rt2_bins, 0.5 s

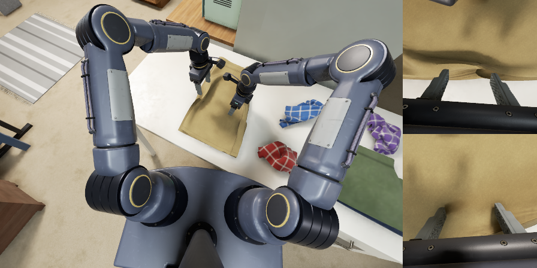R 519 -75 827, 4 13 -99, 94 -34 0, 80. L 555 76 897, -5 -13 -99, -94 34 0, 68. Base. Head 9 66. Camera 33 9 1557, 40 6 -91, 15 -99 0

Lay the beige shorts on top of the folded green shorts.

0 128 128 119 128 128 128 69 128 128 128 128 128 128 97 128 128 128 128 128
